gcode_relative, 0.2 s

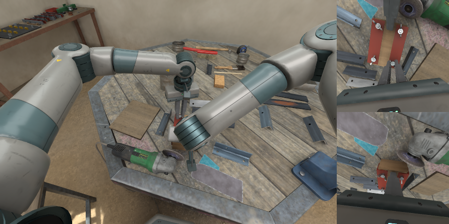R 474 12 76, 49 4 -87, -7 100 1, 0. L 594 54 79, 0 0 -100, -42 91 0, 14. Base. Head 11 47. Camera 132 16 600, 67 13 -73, 20 -98 0

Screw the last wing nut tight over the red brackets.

T2 G91 G1 X0.0 Y0.0 Z0.0 A-0.1 B0.0 C-18.8 S0.0
